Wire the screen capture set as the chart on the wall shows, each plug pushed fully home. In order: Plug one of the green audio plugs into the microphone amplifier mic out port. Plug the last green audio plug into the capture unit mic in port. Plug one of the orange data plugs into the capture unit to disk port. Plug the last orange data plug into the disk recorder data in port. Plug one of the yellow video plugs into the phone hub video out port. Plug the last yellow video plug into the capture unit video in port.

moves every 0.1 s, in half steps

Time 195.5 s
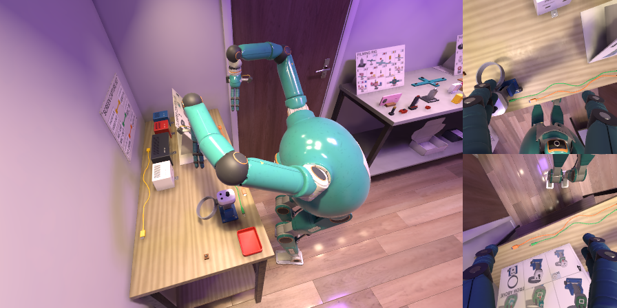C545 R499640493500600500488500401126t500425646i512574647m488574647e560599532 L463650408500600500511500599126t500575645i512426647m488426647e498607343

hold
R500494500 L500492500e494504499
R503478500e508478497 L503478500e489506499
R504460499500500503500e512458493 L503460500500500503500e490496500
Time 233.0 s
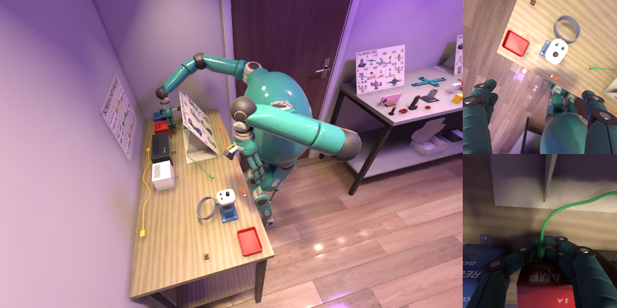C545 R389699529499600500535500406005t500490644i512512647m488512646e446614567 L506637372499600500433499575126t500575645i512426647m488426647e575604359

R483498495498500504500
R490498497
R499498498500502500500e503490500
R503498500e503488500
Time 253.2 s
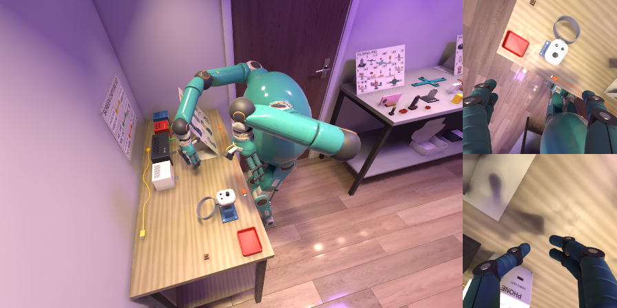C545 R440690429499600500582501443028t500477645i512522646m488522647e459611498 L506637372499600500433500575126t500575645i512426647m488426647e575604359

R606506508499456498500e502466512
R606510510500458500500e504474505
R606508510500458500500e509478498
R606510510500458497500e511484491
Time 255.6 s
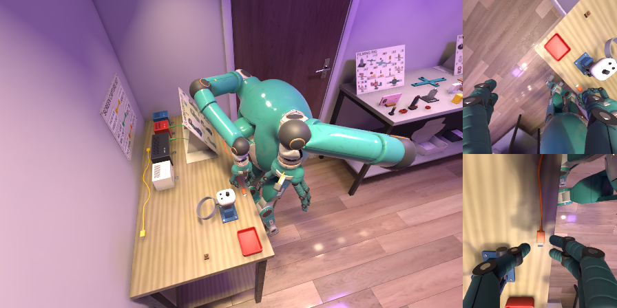C545 R502694397500600501594500534028t500477645i512522646m488522647e463602451 L535638343499600500416499554126t500575645i512426647m488426647e605604350

hold
hold
hold
hold
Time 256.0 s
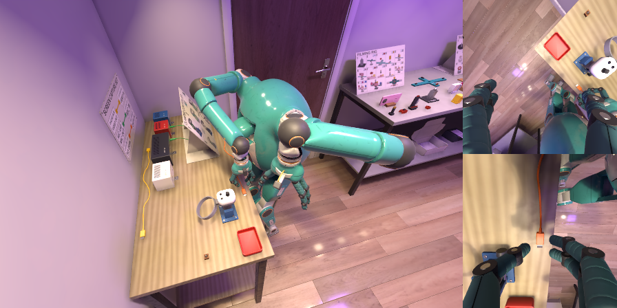C545 R502694398500600500594500534028t500477645i512522646m488522647e463602452 L535637344499600500416500554126t500575645i512426647m488426647e605604350

hold
hold
R500510500
R500522500
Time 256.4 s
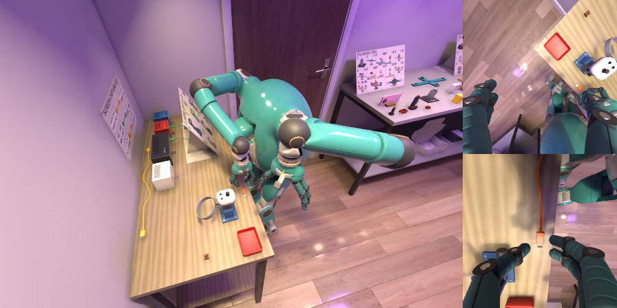C545 R502694398500600500594500534028t500477645i512522646m488522647e463603452 L535637344499600500416500554126t500575645i512426647m488426647e605604350

R500534500
R500542500
R501542502
R500536500
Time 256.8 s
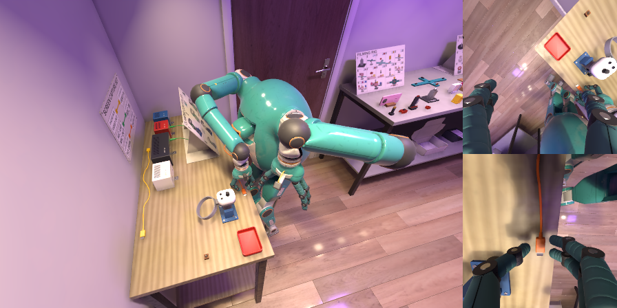C545 R502703398500600501594500534028t500477645i512522646m488522647e463608450 L535637344499600500416500554126t500575645i512426647m488426647e605604350

R502526499e505512493
R500520500e506506495
R500510500
hold
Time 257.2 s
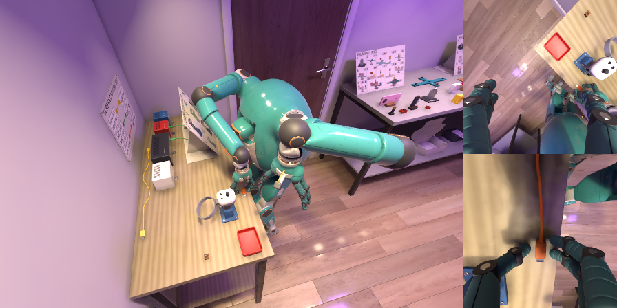C545 R502707398500600500594500534028t500477645i512522646m488522646e464610449 L535637344499600500416499554126t500575645i512426647m488426647e605604350

hold
Rt500503500i500497500m500496500
Ri500496500
Ri500496500m500496500
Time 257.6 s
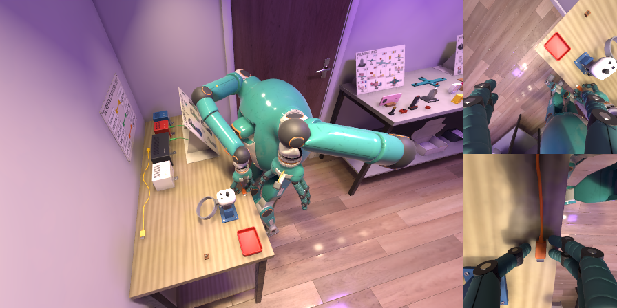C545 R502707398499600500594501534025t500478645i512520646m488520646e464610449 L535637344500600500416500554126t500575645i512426647m488426647e605604350

Rt500504500i500496500m500496500
Ri500496500m500496500
Ri500496500m500496500
Rt500504500i500496500m500496500
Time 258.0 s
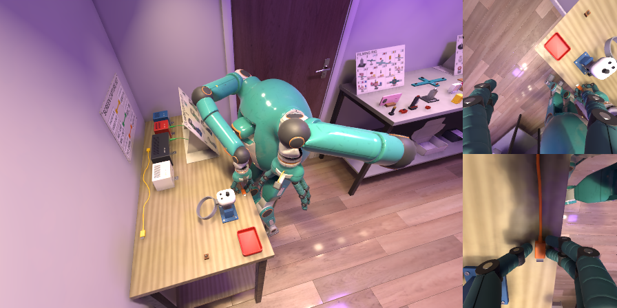C545 R502707398499600500594501534019t500480645i512516646m488516646e464609449 L535637344499600500416500554126t500575645i512426647m488426647e605604350

Ri500496500m500496500
Rt500504500i500496500m500496500
Rt500502500i500495500m500495500
Rt500501500i500499500m500499500
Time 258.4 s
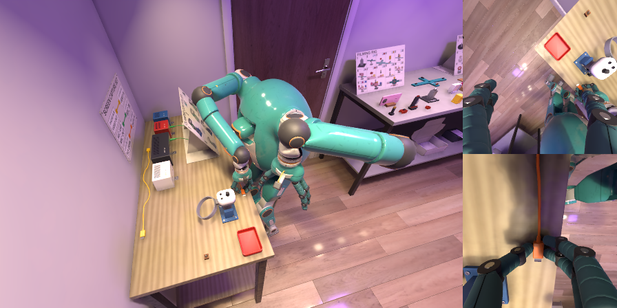C545 R502707398499600500594501534014t500481646i512512647m488512647e464609449 L535637344499600500416500554126t500575645i512426647m488426647e605604350

Rt500507497i500496498m500496498
Rt500513495i500492496m500492496
Rt500517493i500489495m500489495
Rt500515494
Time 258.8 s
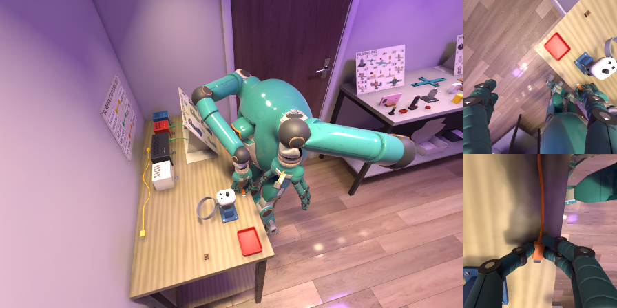C545 R502707398499600500594501534010t500484644i512511645m488511646e464610449 L535637344499600500416500554126t500575645i512426647m488426647e605604350

hold
R501502502
R501496502
R501488502
R500476500t500511496i500492497m500491497
R500466500t500509497i500494498m500493497
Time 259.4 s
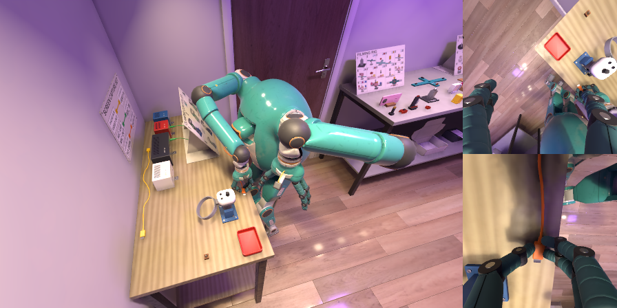C545 R502705398500600500594500534010t500484644i512510645m488511646e464608449 L535637344499600500416500554126t500575645i512426647m488426647e605604350

R500450500
R499434498m500492497e495460517
R499420498496502498500e495448522
R500412497493502498500e490446529
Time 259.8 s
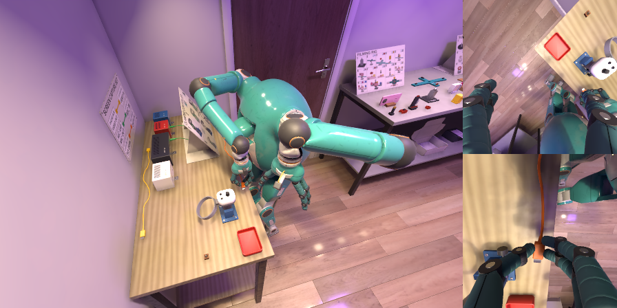C545 R502691398500600499594500533010t500484645i512511646m488512646e463600453 L535637344499600500416499554126t500575645i512426647m488426647e605604350

R498412497486502496500e482452535
R499414496482504494500e478450543
R498410494479506493500e481450546
R497406492481506492500e483450549
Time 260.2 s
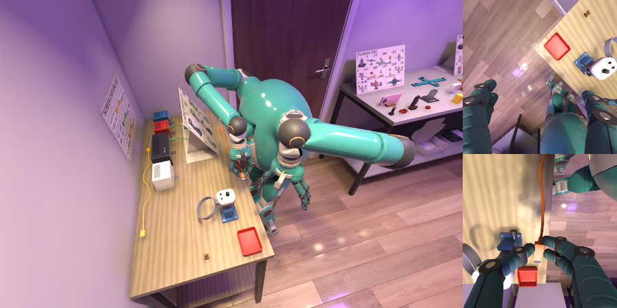C545 R502674397503599488595501531010t500484645i512511646m488512646e459589462 L535637344499600500416500554126t500575645i512426647m488426647e605604350

R495402491479504493500
R495404491479504493500
R493408491481504495500
R491408489481506495500e491468543
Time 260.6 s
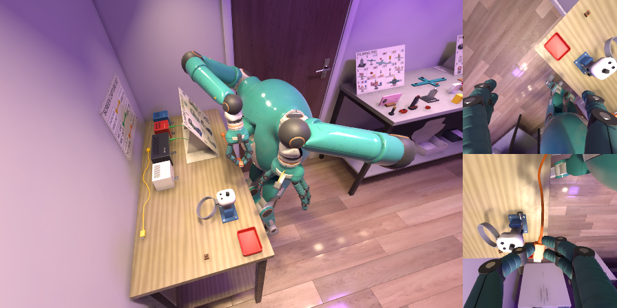C545 R501651394507596471596501527010t500484645i512511646m488512646e455581472 L535637344499600500416499554126t500575645i512426647m488426647e605604350

R490406487479506493500e493466546
R490402487479504493500e492472545
R489400486478504495500e494476541
R487398487478506495500e497478535
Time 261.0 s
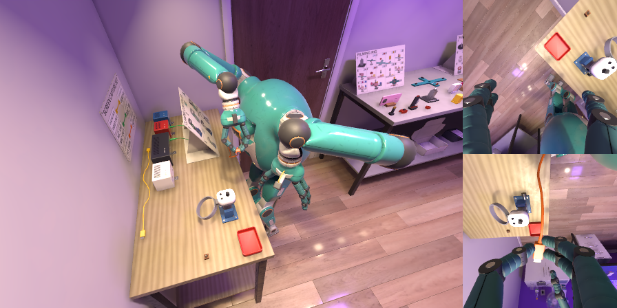C545 R499630392510589456597501524010t500484645i512511646m488512646e454574481 L535637344499600500416499554126t500575645i512426647m488426647e605604350

R487400487479506496500e502476534
R490400487479504496500e504478530
R493408488481504495500e503482523
R491420489483504495500e502488522
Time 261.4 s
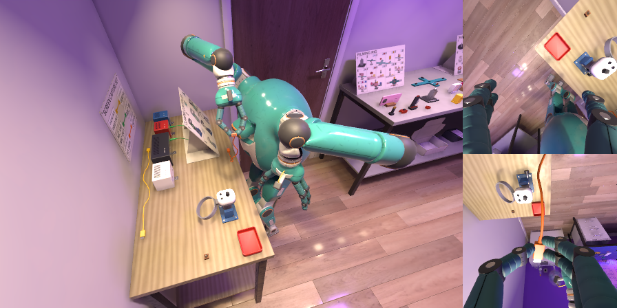C545 R497610389511582444598501521010t500484645i512511646m488512646e455570487 L535637344499600500416499554126t500575645i512426647m488426647e605604350

R493440491488504497500e504490512
R495458494490502497500e502494509
R498478497e502496503
hold
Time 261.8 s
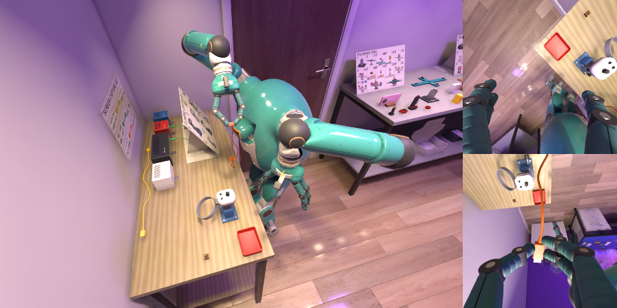C545 R496598387512577437598500518010t500484645i512511646m488512646e455568489 L535637344499600500416500554126t500575645i512426647m488426647e605604350

hold
hold
hold
hold
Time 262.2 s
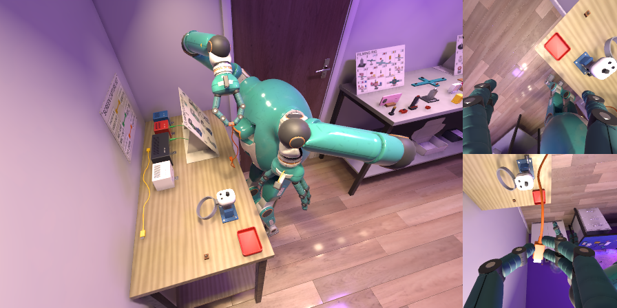C545 R496598387512577437598500518010t500484645i512511646m488512646e455568489 L535637344499600500416499554126t500575645i512426647m488426647e605604350

hold
R477498493500508500500
R449496487497516500500
R421494481497522500500e493502511
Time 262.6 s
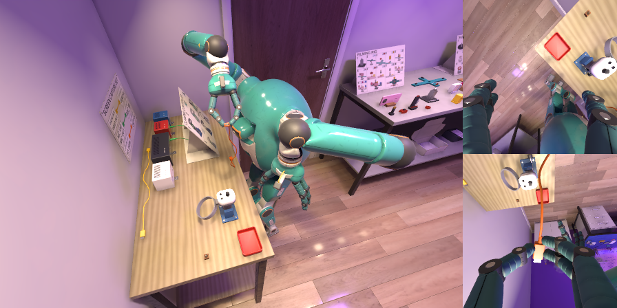C545 R492598386509577436599500515010t500484645i512511646m488512646e455568490 L535637344499600500416499554126t500575645i512426647m488426647e605604350

R406492478497526500500e495502504
R396490475498530501500e496504501
R396494475498530501500e498506494
R397492477497530500500e501502492
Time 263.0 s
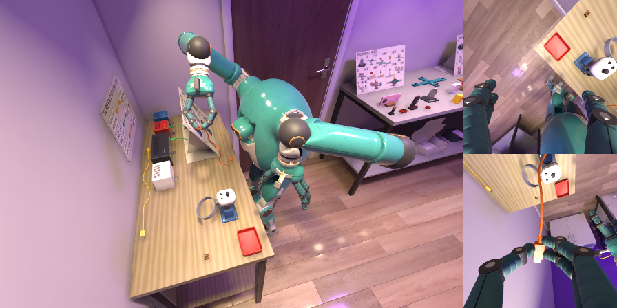C545 R469596381495575434600500493010t500484645i512511646m488512646e454569490 L535637344499600500416499554126t500575645i512426647m488426647e605604350

R394496477497532500500
R397492480497530502500t500510496i500493497m500491497
R392500484498528501500m500492497
R392502486500526500500e497516477
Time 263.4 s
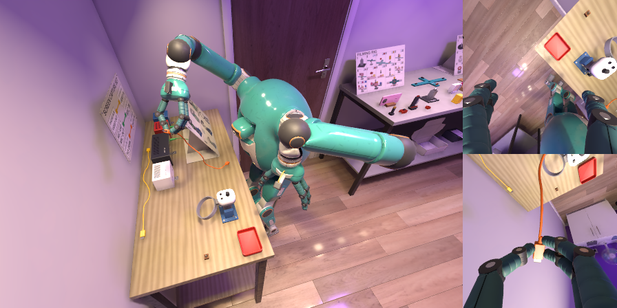C545 R449595378482575436596500473010t500484645i512511646m488512646e453572486 L535637344499600500416500554126t500575645i512426647m488426647e605604350

R394506490500526500500e500514474
R402522499498528501500e494514489
R410542513500532500500t500512495i500491497m500490496
R437558527509534493500t500510496i500493497m500491496
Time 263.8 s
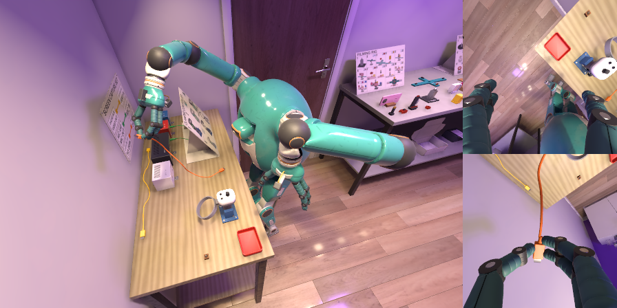C545 R424600377468575442588499452010t500484644i512511646m488512646e452575483 L535637344499600500416500554126t500575645i512426647m488426647e605604350

R465572536519536482500t500509497m500492497
R491582543522534480500t500510496m500491497
R505590547519530479500m500492497e491506507
R511592552519528479500
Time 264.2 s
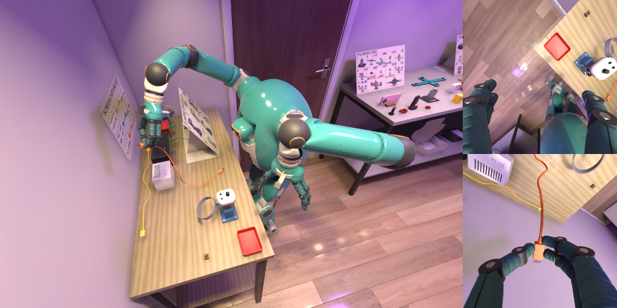C545 R420615385467585459575497433010t500484645i512511646m488512646e449578483 L535637344499600500416499554126t500575645i512426647m488426647e605604350

R512592554519528479500m500491497
R510596554519528479500m500492497
R508594552519528479500e484518505
R508590552519530479500
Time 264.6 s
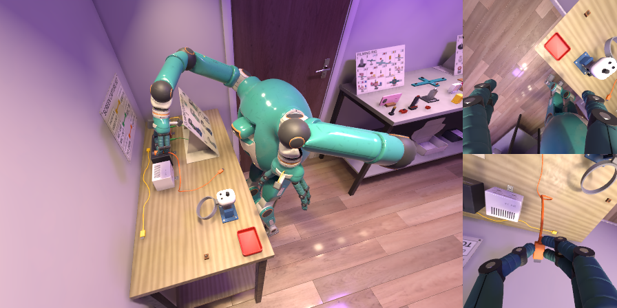C545 R422635397473594477558497419010t500484645i512511646m488512646e446582485 L535637344499600500416500554126t500575645i512426647m488426647e605604350

R507590553519530479500
R504590556513530482500
R498592558508530484500e473526524
R493590559504530486500e474524531
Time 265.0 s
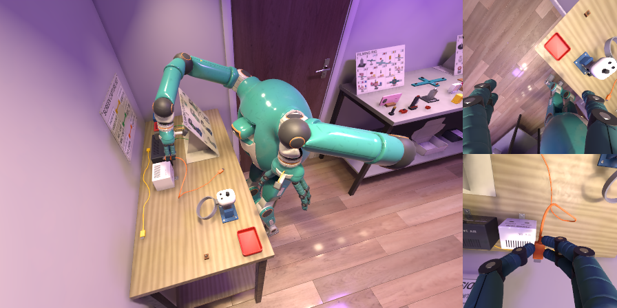C545 R423658411485599493536499407010t500484645i512511646m488512646e441588488 L535637344499600500416499554126t500575645i512426647m488426647e605604350

R492590560504530486500e472530532
R489590563503532485500e471534534
R487582564503532485500
R485576574504528486500
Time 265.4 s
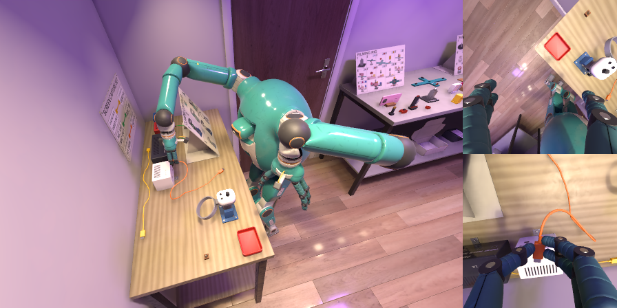C545 R421677424494600498513499401010t500484645i512511646m488512646e435594495 L535637344499600500416499554126t500575645i512426647m488426647e605604350

R481568582504524489500
R479554589502514493500e481518566
R475542594500502497500e487508574
R473530598e492504583
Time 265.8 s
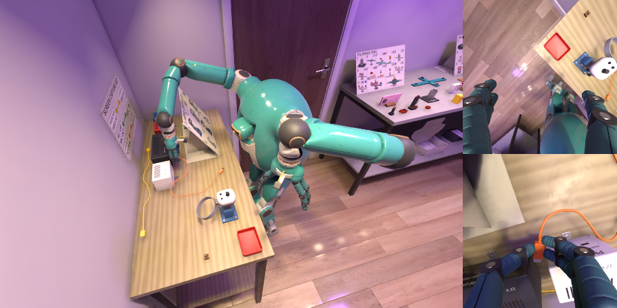C545 R417689443500600500502500400010t500484645i512511646m488512646e430599509 L535637344499600500416499554126t500575645i512426647m488426647e605604350

R473524601500494500500e497504587
R473522604500482500500e501508588
R473520598499468498500e506510587
R479524583499460498500e506514575
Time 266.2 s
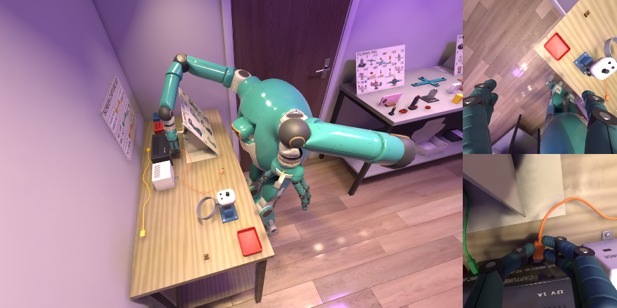C545 R411694465500600499515499401010t500484645i512511646m488512646e430600528 L535637344499600500416499554126t500575645i512426647m488426647e605604350

R486520565497456500500e506514559
R489512544498462501500
R492508529498474501500
R496504514500486500500
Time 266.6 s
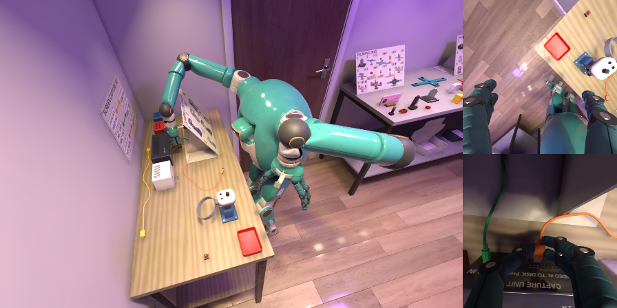C545 R409697475500600498539498408010t500484644i512511646m488512646e432603538 L535637344499600500416500554126t500575645i512426647m488426647e605604350

hold
hold
hold
R496502498498500501500
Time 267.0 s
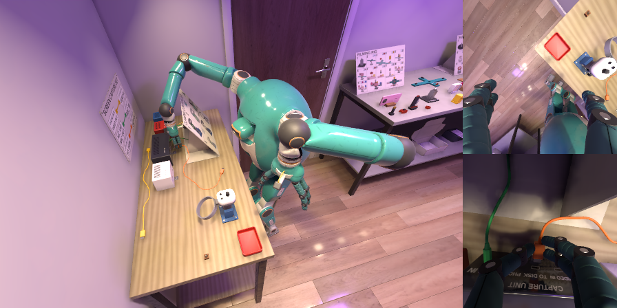C545 R408698476501600498543498410010t500484644i512511646m488512646e432603538 L535637344499600500416500554126t500575645i512426647m488426647e605604350

R492502499
R489504499497500500500
R489502499
R490502497
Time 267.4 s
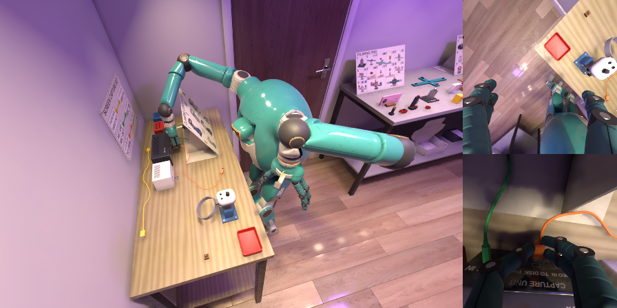C545 R407698476501600497543497410010t500484644i512511646m488512646e431604538 L535637344499600500416500554126t500575645i512426647m488426647e605604350

R490500497
R489500496
R489500496
R488500497m500491497
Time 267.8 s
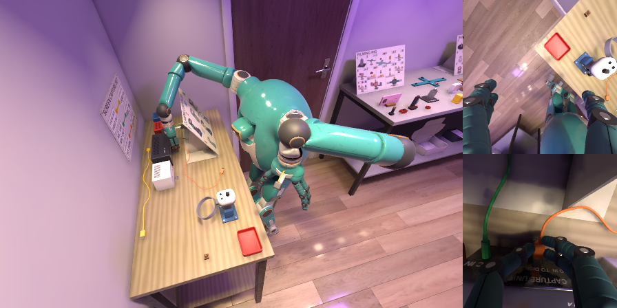C545 R405698476501600497543497410010t500484644i512511646m488512646e431605537 L535637344499600500416500554126t500575645i512426647m488426647e605604350

R485500497498500501500t500511496i500491497m500490496
R483500495t500513495i500490496m500489495
R481500495498500504500t500514494i500489496m500488495
R478500495
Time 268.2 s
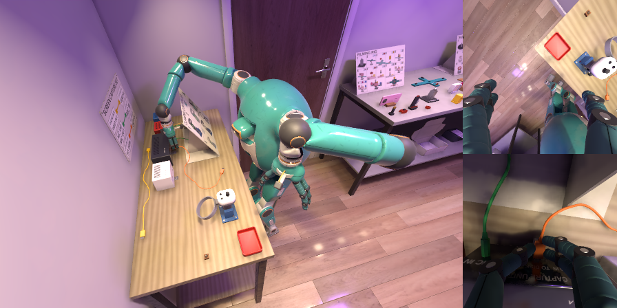C545 R404698475501600496543496410009t500485644i512511646m488512646e431605537 L535637344499600500416499554126t500575645i512426647m488426647e605604350

R475500494499500506500
R479502493
R477500493498500504500
R482500494
